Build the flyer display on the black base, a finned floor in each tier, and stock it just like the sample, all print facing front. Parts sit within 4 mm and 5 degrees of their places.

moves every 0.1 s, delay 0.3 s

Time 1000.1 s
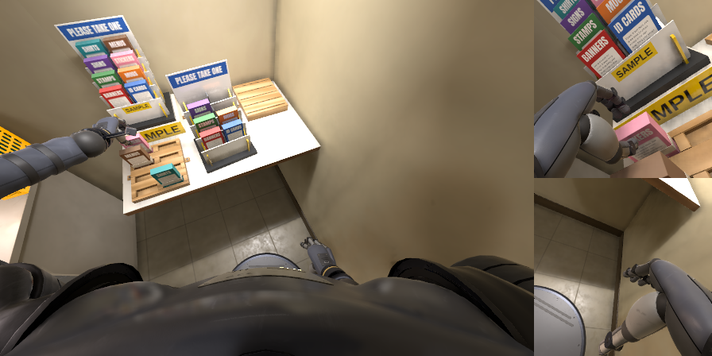C560 R534668262489599494491505599096t515488623i521606624m504606625r487607622l472604602e573593171 L364626368486593535536537415038t515480624i524427625m506426625r490460566l479461559e364556258

hold
Li500499500
hold
Lt500501500
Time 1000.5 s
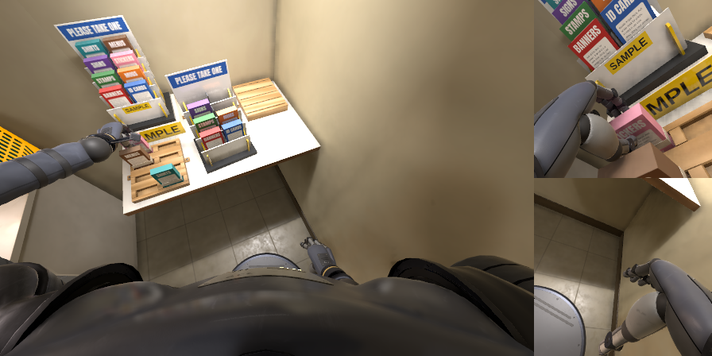C560 R534668262489599494491505599096t515488623i521606624m504606625r487607622l472604602e573593171 L364631368486593535536538415034t515477624i524429625m506428625r490460566l479461559e365558260

Lt500497500i500504500m500503500
Lt500496500i500505500m500504500
Lt500496500i500505500m500504500
Lt500496500i500505500m500504500
Li500505500m500504500
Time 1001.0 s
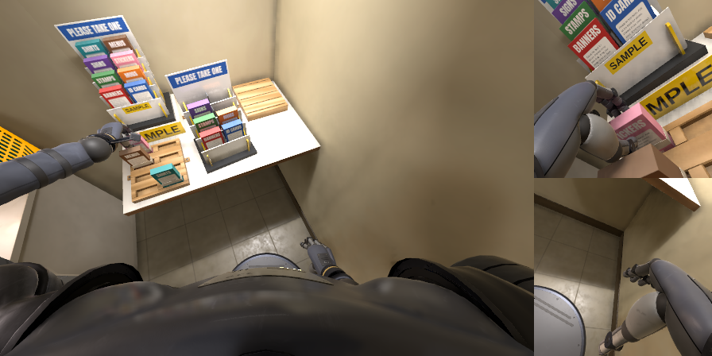C560 R534668262489599494491505599096t515488623i521606624m504606625r487607622l472604602e573593171 L364631368486593535536537415034t515478624i524429625m506429625r490460566l479461559e365558260

Lt500501500i500503500m500504500
Lt500496499i499502499m500501499
Lt501489498i499504499m500503499r500500497l500500498
L501498500t501484496i499505498m500504498
